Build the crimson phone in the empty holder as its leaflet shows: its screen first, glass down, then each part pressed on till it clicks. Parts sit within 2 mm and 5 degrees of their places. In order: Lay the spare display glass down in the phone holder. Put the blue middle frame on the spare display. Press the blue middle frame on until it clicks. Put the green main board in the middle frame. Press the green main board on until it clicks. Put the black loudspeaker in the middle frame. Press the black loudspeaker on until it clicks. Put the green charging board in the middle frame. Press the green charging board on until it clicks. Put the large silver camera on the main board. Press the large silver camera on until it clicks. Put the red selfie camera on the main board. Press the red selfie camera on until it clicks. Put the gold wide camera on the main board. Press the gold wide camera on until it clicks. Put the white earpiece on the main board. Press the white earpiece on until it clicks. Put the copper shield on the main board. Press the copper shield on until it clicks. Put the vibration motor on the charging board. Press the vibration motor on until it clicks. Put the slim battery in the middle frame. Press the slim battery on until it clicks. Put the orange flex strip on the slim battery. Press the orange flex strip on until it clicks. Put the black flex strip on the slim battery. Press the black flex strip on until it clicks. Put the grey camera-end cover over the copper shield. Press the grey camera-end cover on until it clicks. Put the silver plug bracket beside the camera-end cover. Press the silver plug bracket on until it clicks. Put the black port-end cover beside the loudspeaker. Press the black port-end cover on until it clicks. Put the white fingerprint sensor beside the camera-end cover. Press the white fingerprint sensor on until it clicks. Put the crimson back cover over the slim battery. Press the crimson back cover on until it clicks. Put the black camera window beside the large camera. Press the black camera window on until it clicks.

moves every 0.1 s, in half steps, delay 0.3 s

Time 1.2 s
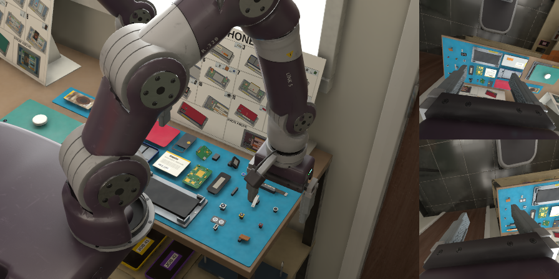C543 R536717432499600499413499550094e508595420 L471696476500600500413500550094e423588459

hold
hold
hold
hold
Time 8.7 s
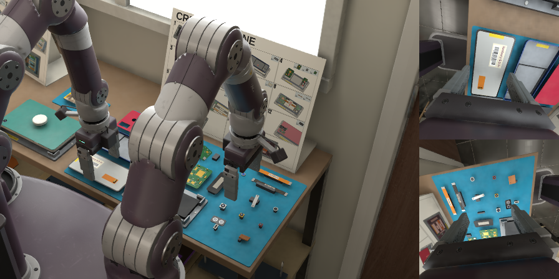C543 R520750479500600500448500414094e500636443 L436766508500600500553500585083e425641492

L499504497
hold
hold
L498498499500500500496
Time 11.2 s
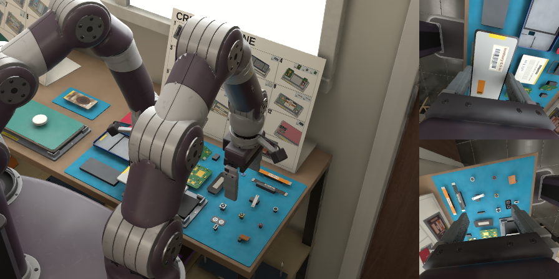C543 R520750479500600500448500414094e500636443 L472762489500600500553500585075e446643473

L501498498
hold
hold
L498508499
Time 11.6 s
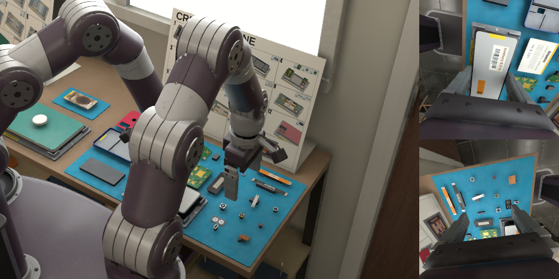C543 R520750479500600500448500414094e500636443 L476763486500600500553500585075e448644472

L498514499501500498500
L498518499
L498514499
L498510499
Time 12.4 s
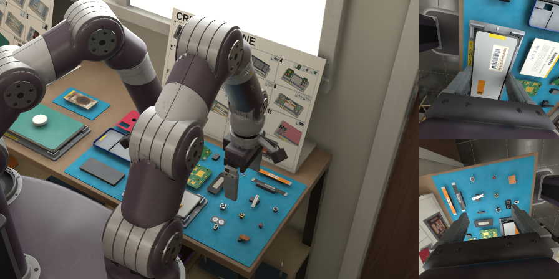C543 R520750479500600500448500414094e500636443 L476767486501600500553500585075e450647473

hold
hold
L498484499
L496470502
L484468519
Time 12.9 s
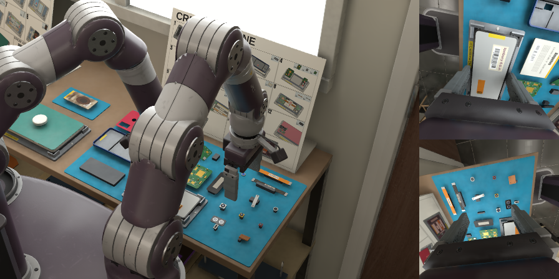C543 R520750479500600500448500414094e500636443 L476767486501600500553500585081e450647473

L471474538500500500503
L456482560
L446486577
L440492583
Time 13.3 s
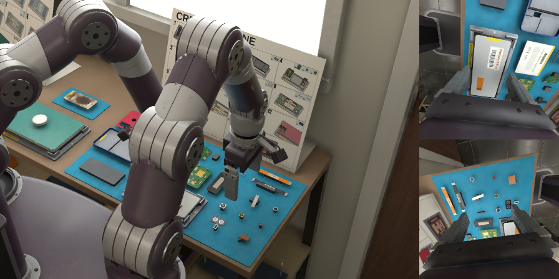C543 R520750479500600500448500414094e500636443 L474762489501600500553499585083e447643473

L439496585
L441500586
L442504584
L447506575
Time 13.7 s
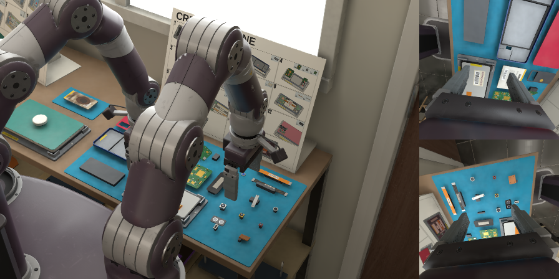C543 R520750479500600500448500414094e500636443 L462760507502600499553500585084e437642485

L454508563
L466506547
L477504531
L488502516
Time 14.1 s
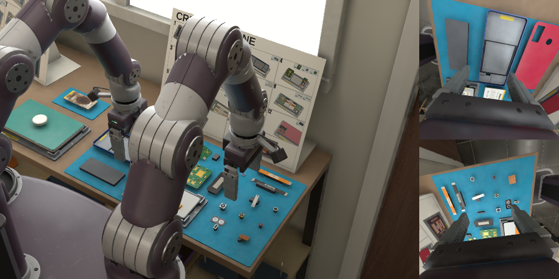C543 R520750479500600500448500414094e500636443 L452761523501600499553500584084e430644494

hold
hold
hold
L499508497
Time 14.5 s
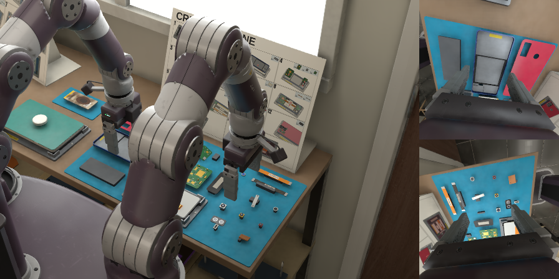C543 R520750479500600500448500414094e500635443 L449762528501600500553499585084e428646497

L500518496
L499524497
L499520497
L499514497
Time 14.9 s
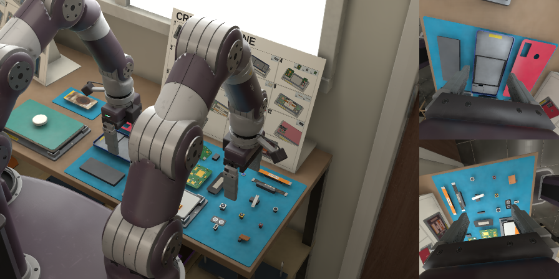C543 R520750479500600500448500414094e500636443 L449764528501600500553499585084e429647497

L499508497
hold
hold
L498498499500500500496
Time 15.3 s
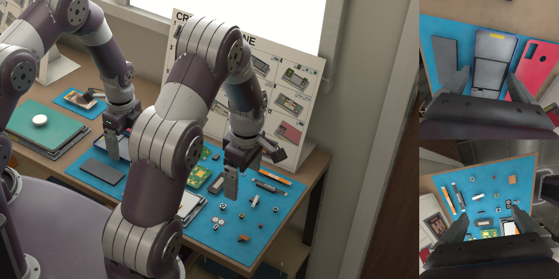C543 R520750479500600500448500414094e500635443 L449768527501600500553500585084e430650499

hold
L500498500500500500496
hold
L498498499500500500495
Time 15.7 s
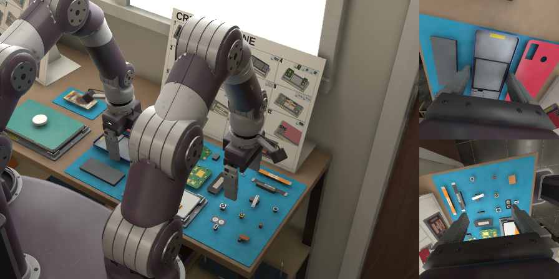C543 R520750479500600500448500414094e500636443 L449768527501600500553500585080e430650499

hold
L499496497
L501484498
L503472495
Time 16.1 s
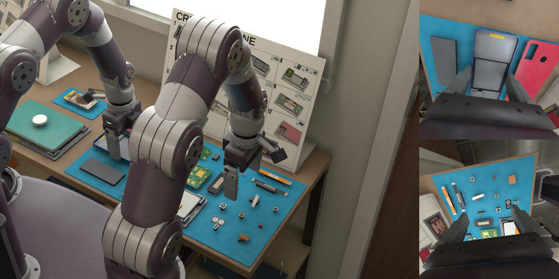C543 R520750479500600500448500414094e500636443 L449768528501600500553500585075e430650499

L512468479
L524472459
L540480435
L551486421
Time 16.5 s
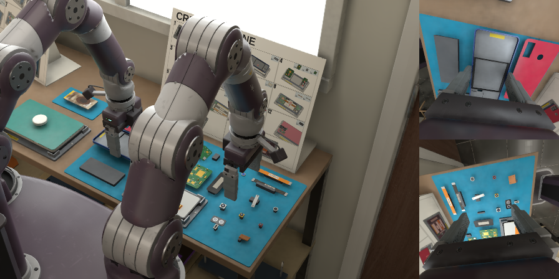C543 R520750479500600500448500414094e500636443 L450763526501600500553499585075e429646496

L558490413
L558496413
L556500412
L558504413
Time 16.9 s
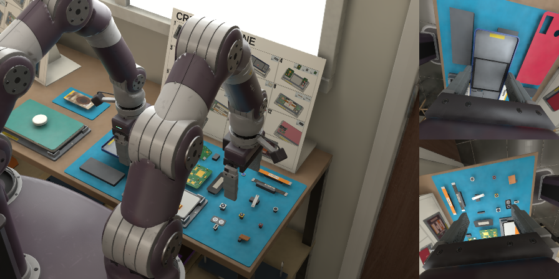C543 R520750479500600500448500414094e500636443 L460760511501600501553499585075e436642487

L551506421
L544508433
L531508451
L520506465
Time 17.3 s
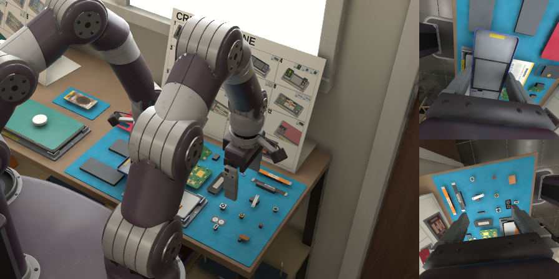C543 R520750479500600500448500414094e500636443 L470761496500600501553499585075e442642478

L510502483
L501500494
hold
hold
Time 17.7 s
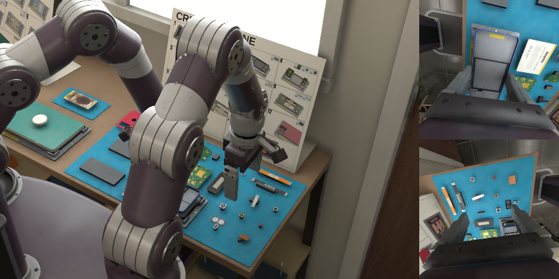C543 R520750479500600500448500414094e500636443 L476763486501600500553500585075e447643472

L498504499500500500505
L499508497
L501510498
L500508500
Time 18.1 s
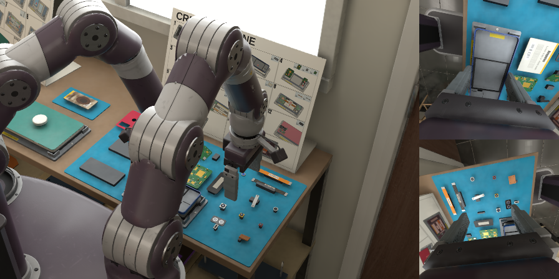C543 R520750479500600500448500414094e500636443 L476763486501600500553500585075e447643472

L498506499
L497504498500500500510
L498500499500500500506
hold
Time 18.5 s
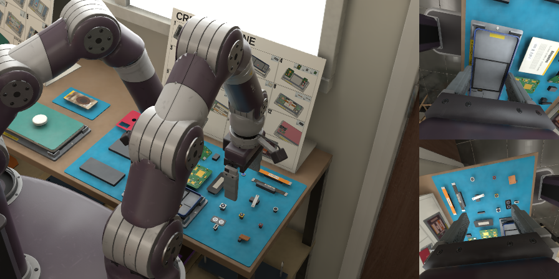C543 R520750479500600500448500414094e500636443 L476765486501600500553500585075e448645472

hold
hold
L498490499
L498484499
L497486498
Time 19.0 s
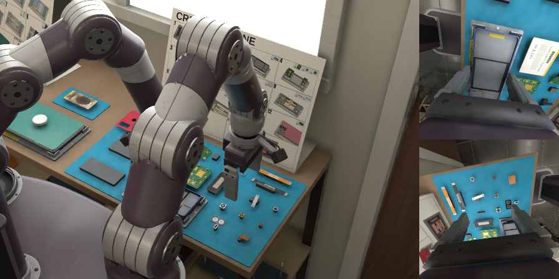C543 R520750479500600500448500414094e500636443 L476765486501600500553500585081e449646472

hold
hold
L497498501500500500460
L497498501500500500460
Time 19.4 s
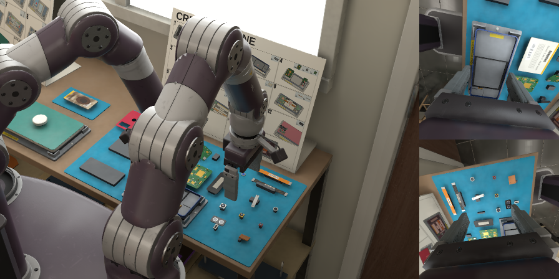C543 R520750479500600500448500414094e500636443 L476763486501600500553500585081e448644472

L498498499500500500460
L498498499500500500460
hold
hold
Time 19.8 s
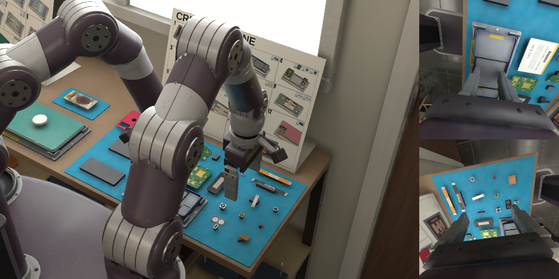C543 R520750479500600500448500414094e500636443 L476763486501600499553500585039e447644472

L498500499
L498508499
L498518499
L498520499
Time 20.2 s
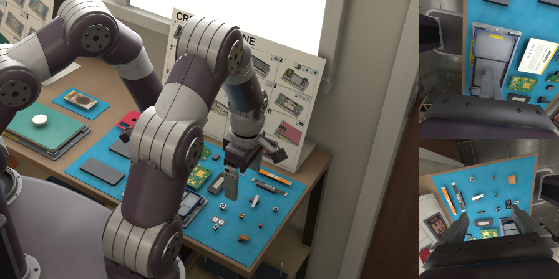C543 R520750479500600500448500414094e500636443 L476763486500600499553500585000e447644472

L498516499
L498514499
L498518499
hold
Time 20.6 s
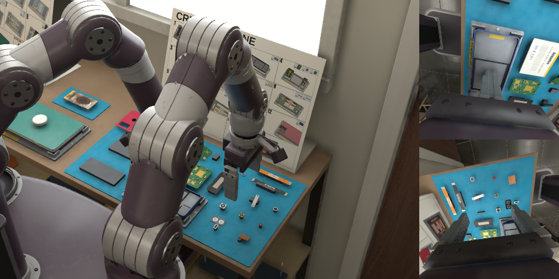C543 R520750479500600500448500414094e500636443 L476766486500600500553500585000e449646473

L499516497500500500500
hold
hold
R492502507 L499498497
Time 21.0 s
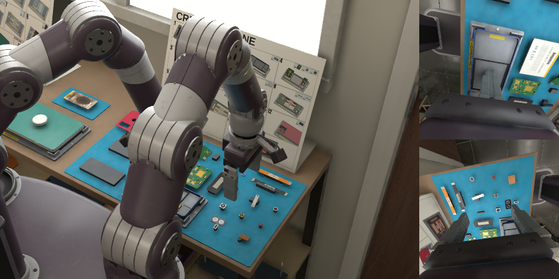C543 R520750479500600500448500414094e501636443 L476766486500600500553500585000e449646473

R482508515 L497482501
R473512523 L490470522
R465512528500500500483 L476466546501500498540
R459514531 L461472575500500500540
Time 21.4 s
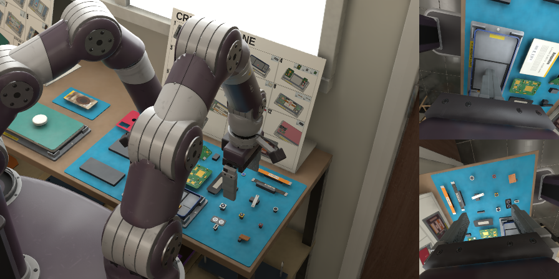C543 R519751480500600500448500414094e500636443 L476766486500600500553500585000e449646473

R458516533500502500500 L455478594500500500540
R459518534 L453482605500500500540
R462518533 L453484605502500501538
R460518532 L450486605
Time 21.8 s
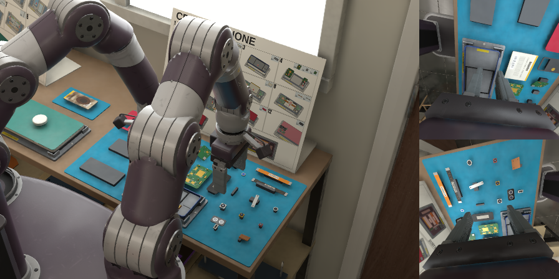C543 R511755487500600500448500415077e496640449 L470759500501600499553500585040e441642480

R460518532 L451490604
R460518532500500500500 L450492605
R460518532 L450496605
R464516530 L456498595
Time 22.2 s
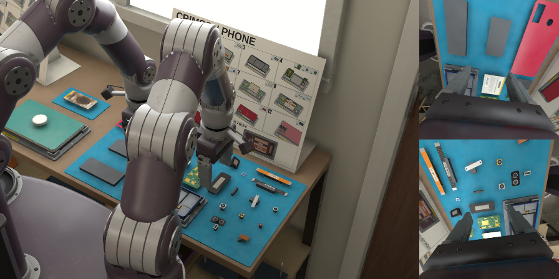C543 R503759494500600499448500415077e492644455 L460757522501600499553500584078e433643491

R469512526 L463500580
R476510518 L472500560
R483506513 L481500540
L492498518
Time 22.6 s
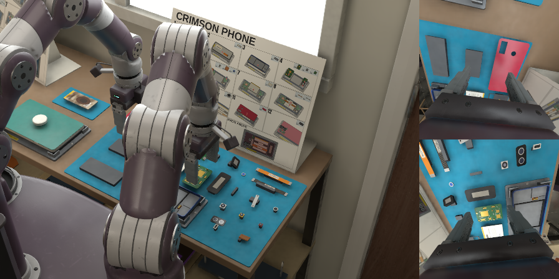C543 R496762501501600499448499415077e487649460 L451756542501600499553500585078e427649501

R497500501 L497496505
hold
hold
hold
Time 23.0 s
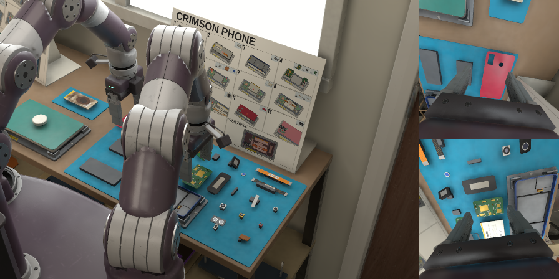C543 R494763503500600499448499415077e486650461 L449757548501600500553500584078e425651504

hold
R501498498 L501498498
hold
hold
R501498498
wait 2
R502510497
R502522497500502500500
R502528497
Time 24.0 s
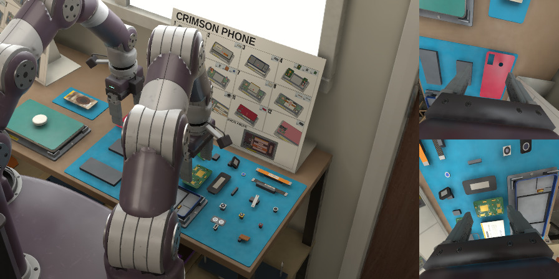C543 R494764503500600499448499415077e486651461 L449756548501600500553500585078e425651503

R502524497
R502516497
R499510497
hold
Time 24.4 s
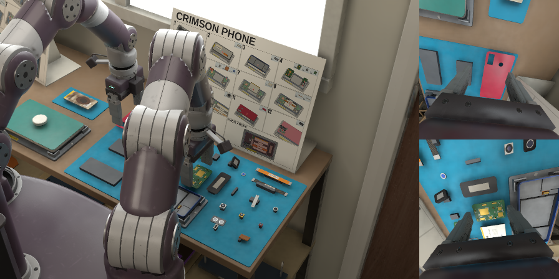C543 R495769503500600499447499415077e487654463 L449757548501600500553500585078e425651503

hold
R501498498500500500497 L501498498
hold
hold
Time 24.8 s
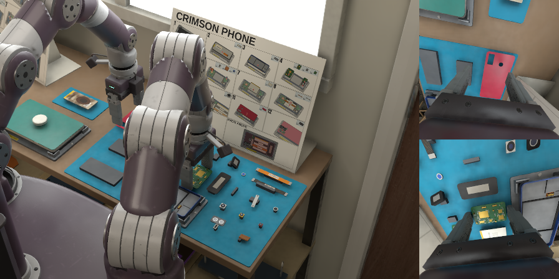C543 R494770503500600499447499415077e487655463 L449756548501600500553500585078e425651503

hold
hold
R499498497500500500497
hold
R499498497500500500497
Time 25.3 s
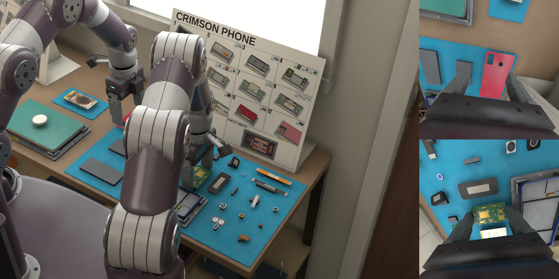C543 R495770503500600499447499415074e487655463 L449756548501600500553500585078e425651503

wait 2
R500496500
R500480500
R498464496
R480462491
R461472484
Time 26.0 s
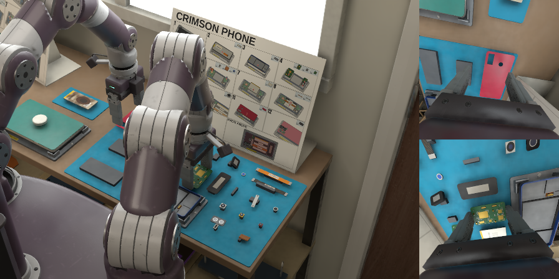C543 R494770503500600499447499415071e487655463 L449756548501600500553500585078e425651503

R441482477 L499498497
R427488474
R423494474
R423500474
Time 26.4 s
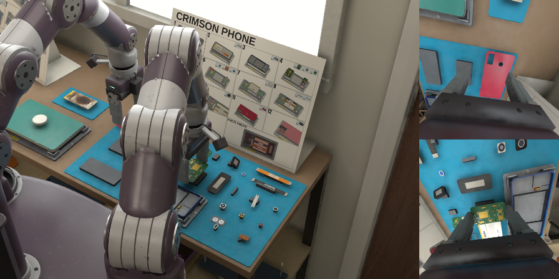C543 R489763501501600499447500415071e482649460 L449756548500600500553500585078e425651503

R429504475
R437506477
R451506481
R467504485
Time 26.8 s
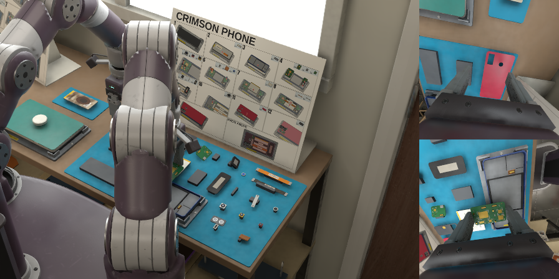C543 R473763496501600499447500415071e472646458 L449756548500600500553500585078e425651503

R482502492
hold
hold
hold
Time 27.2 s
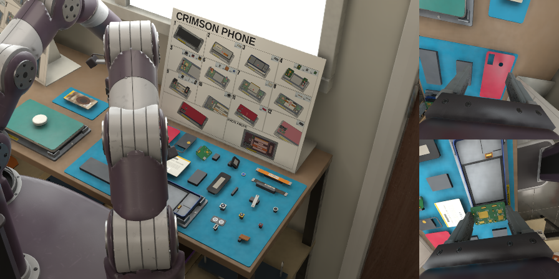C543 R464764493501600499447500415071e467646458 L449757548501600500553500585078e425651503

R502500497502500501495
R502502497
R502504497
R501504498
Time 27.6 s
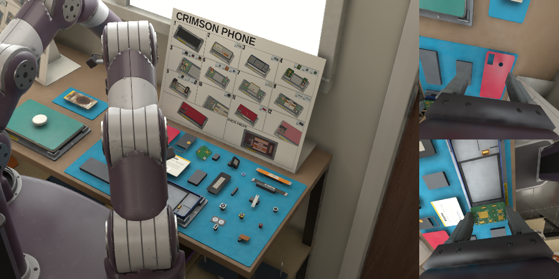C543 R464764493500600499447499415071e468646458 L449757548501600500553500585078e425651503

R501502498
R501502498500502500510
R501500498500502500506
hold
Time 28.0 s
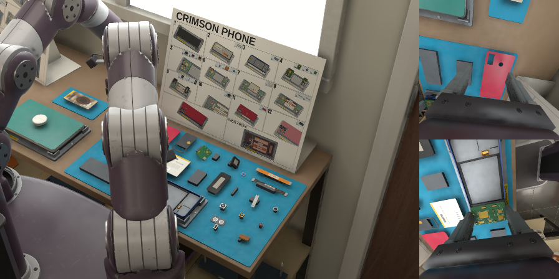C543 R464765493500600499447500415071e468647458 L449757548501600500553500585078e425651503

R499498497
R499498497
R499494497
R501492498
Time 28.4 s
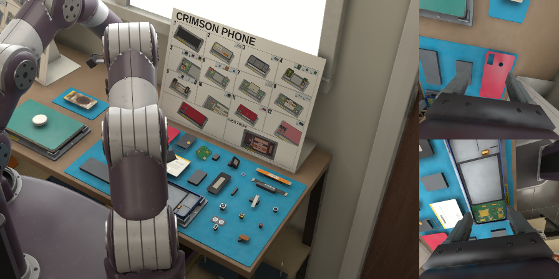C543 R464765493500600499446500416077e468647458 L449757548501600500553500585078e425651503

R506492506500498500500
R508496514
R507498511
hold
hold
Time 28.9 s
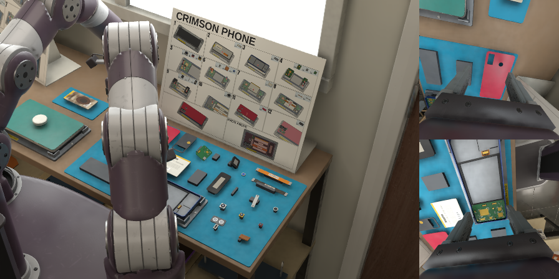C543 R465764494500600499447500415077e468647458 L449756548501600500553500585078e425651503

R499498497502500501460
R499498497502500501460
R501498498500500500460
R501500498500500500463
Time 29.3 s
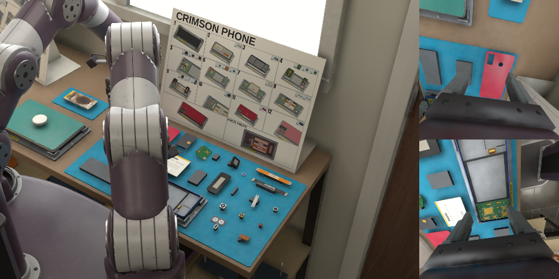C543 R465764495500600499447499415071e469647458 L449757548501600500553500585078e425651503

hold
hold
hold
R499506497
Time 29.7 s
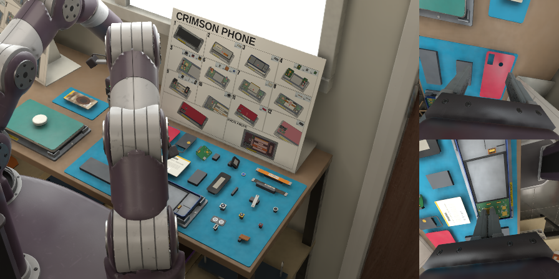C543 R465764495500600500447500415000e469647459 L449757548501600500553500585078e425651503

R499514497
R501516498
R501514498
R501514498
R502518497
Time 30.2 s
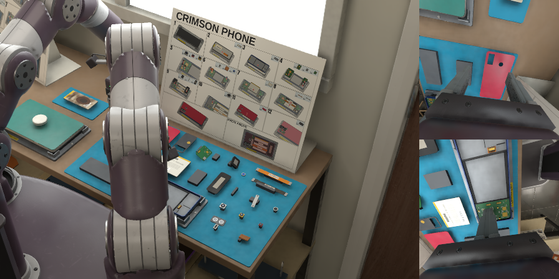C543 R465766495500600500447500415000e468648459 L449756548501600500553500585078e425651503

hold
hold
R502500497
R505486499498498499500
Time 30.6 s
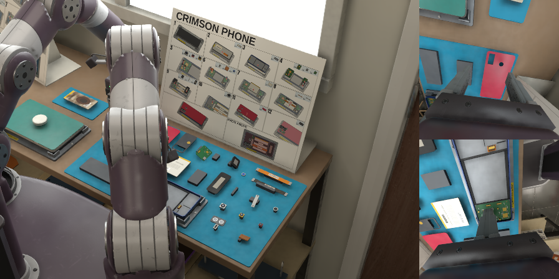C543 R465767495499600500447500415000e469649460 L449756547501600500553499585078e426651504

R526476506498496499500
R553472517501492498537
R579478527501488498500
R599484537500486500500
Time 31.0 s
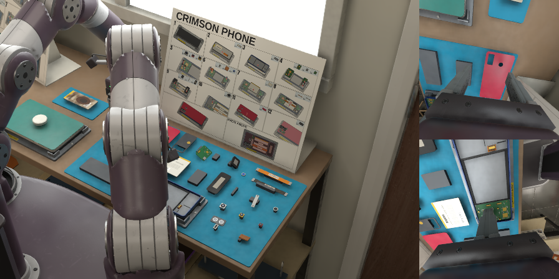C543 R465766496499600499447499415000e469649459 L449757548501600500553500585078e426651504

R609490540500486500500
R612494542501486498500
R612498542501486498500
R609504540501486498500
